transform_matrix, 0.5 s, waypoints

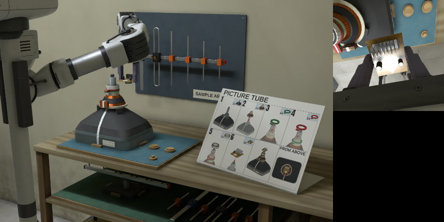R 755 30 297, -1 -1 -100, 15 -99 1, 55. Camera -603 -1188 632, 77 59 -25, 60 -80 0
matrix: 0.989 0.148 -0.006 0.755 0.148 -0.989 -0.011 0.030 -0.008 0.010 -1.000 0.297; gripper: 0.055

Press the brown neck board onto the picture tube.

matrix: 0.989 0.146 -0.004 0.786 0.146 -0.989 -0.009 0.133 -0.005 0.009 -1.000 0.329; gripper: 0.042
